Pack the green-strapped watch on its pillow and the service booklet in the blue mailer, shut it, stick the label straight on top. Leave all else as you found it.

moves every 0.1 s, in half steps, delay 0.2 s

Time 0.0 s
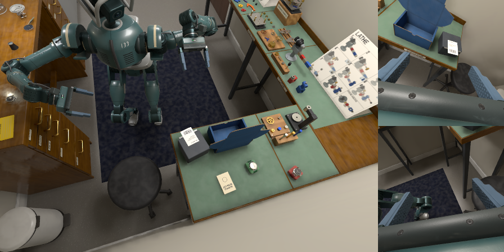C563 R392693374586550511511502401110e292687417 L517658407523554419409482462110e537672502

hold
E490501
E465505
E431510
E401514
E386517
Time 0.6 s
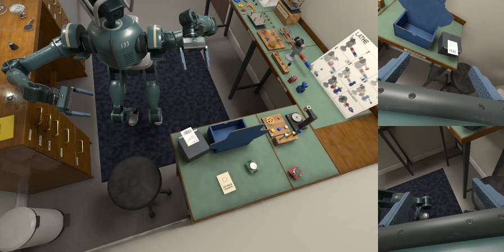C563 R392693374586550511511502401110e292687417 L517658407523554419409482462110e537672502

E391516
E416512
E449507
hold
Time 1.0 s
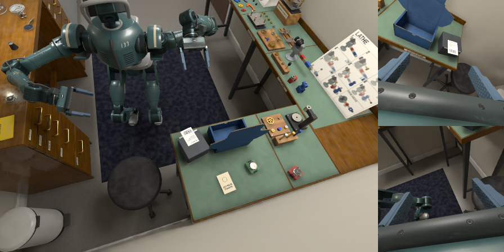C563 R392693374586550511511502401110e292687417 L517658407523554419409482462110e537672502

hold
hold
hold
hold
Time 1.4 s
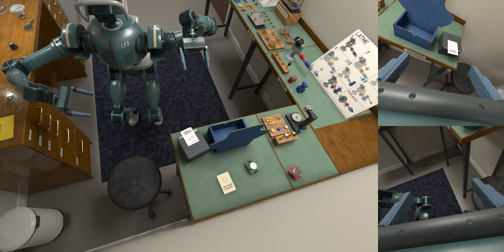C563 R392693374586550511511502401110e292687417 L517658407523554419409482462110e537672502

hold
R481502479499502508500
R460504456500504516500
R441506434498506524500
R429506422497506530500
R422506415497508534500
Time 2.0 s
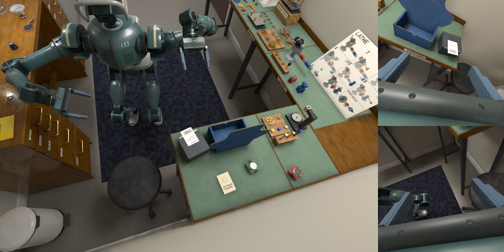C563 R389694370583555510510503401110e292686417 L517658407523554419409482462110e537672502

R422506415497508534500
R422508413497508532500
R420506413497508532500
R420508413497508534500
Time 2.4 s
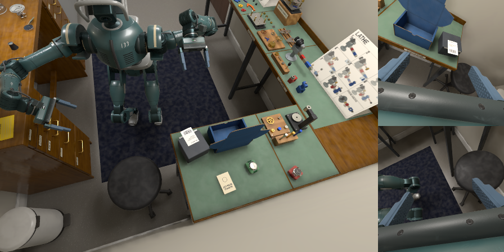C563 R373695353570572505504503400110e297681411 L517658407523554419409482462110e537672502

R422506415497508534500
R434506427497506530500
R448504444496506524500
R470502469
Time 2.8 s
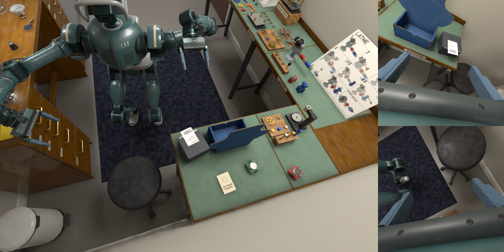C563 R357696336552586501498502400110e306674404 L517658407523554419409482462110e537672502

R488500488
R498500498500500502500
hold
hold
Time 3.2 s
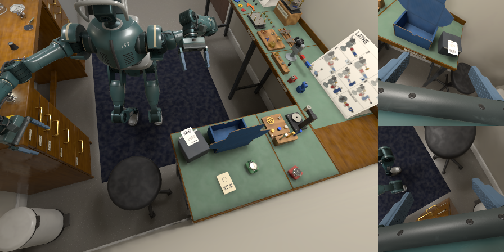C563 R349697329543590498496500400110e313670400 L517658407523554419409482462110e537672502

hold
L500498498498500500500
L501494492496500499500
L501486482490502500500
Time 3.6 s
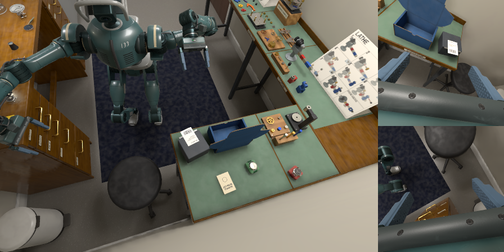C563 R349697329542591498496500400110e313670400 L517658407523554419409482462110e537672502

L500478472484504500500
L499470465480504499500
L498460457474504498500e512510472
L495452451470506497500e513510466
